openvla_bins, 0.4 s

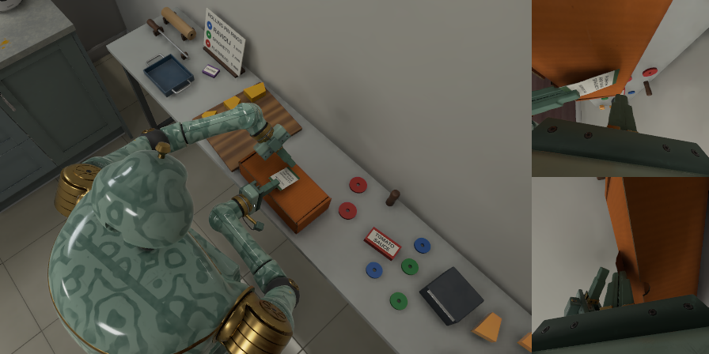R 30 22 1257, 76 -47 45, -13 56 81, 0. L 81 -45 1256, 65 67 36, 72 -69 -3, 0. Base. Camera 1227, -1 -47 -88

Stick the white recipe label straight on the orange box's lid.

128 129 130 128 128 128 0 133 145 148 128 128 128 0 128 128 128
